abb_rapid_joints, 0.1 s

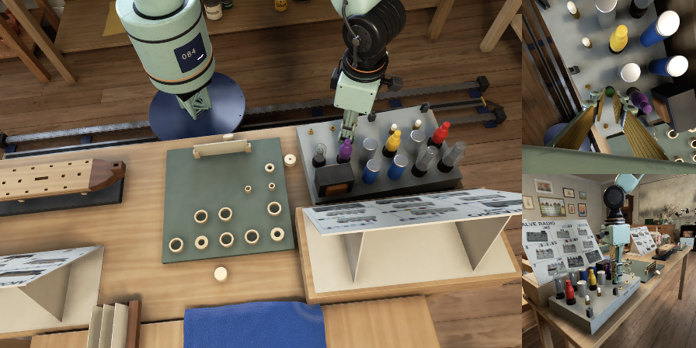R joints -2 41 97 0 41 -23, 836 32 94, 0 0 -100, 44 -90 0, 20. Torso joints 11. Base. Camera 1109 -458 880, -39 27 -88, 68 73 -8
MoveAbsJ [-2.3,41.4,97.4,-0.2,41.3,-23.5], vmax, fine, tool0;
g_MoveTo 20.2;
Set_torso [11.5];
Set_base [0.0,0.0,0.0];

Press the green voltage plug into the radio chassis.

g_MoveTo 31.5;
